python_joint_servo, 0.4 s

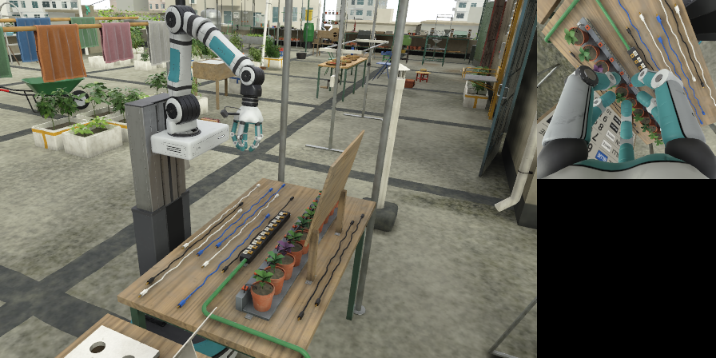R joints 14 -3 124 -11 58 -98, 437 -132 500, 0 -17 -99, 0 99 -17, 35, tips 0 -27 147, 23 -7 147, 14 20 147, -14 20 147, -24 -8 147. Torso joints 919. Base. Camera 1089 -1366 983, -38 83 -40, 91 42 3
arm.servo_j([0.238, -0.054, 2.158, -0.191, 1.008, -1.706])
arm.gripper.move(0.035)
arm.move_thumb(0.000, -0.027, 0.147)
arm.move_index(0.023, -0.007, 0.147)
arm.move_middle(0.014, 0.020, 0.147)
arm.move_ring(-0.014, 0.020, 0.147)
arm.move_little(-0.024, -0.008, 0.147)
torso.move(0.919)
base.move(0.000, 0.000, 0.000)

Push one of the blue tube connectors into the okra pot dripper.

arm.servo_j([0.242, -0.054, 2.157, -0.190, 1.008, -1.711])
arm.gripper.move(0.014)
arm.move_thumb(0.000, -0.014, 0.141)
arm.move_index(0.006, -0.002, 0.137)
arm.move_middle(0.004, 0.005, 0.137)
arm.move_ring(-0.004, 0.005, 0.137)
arm.move_little(-0.006, -0.002, 0.137)
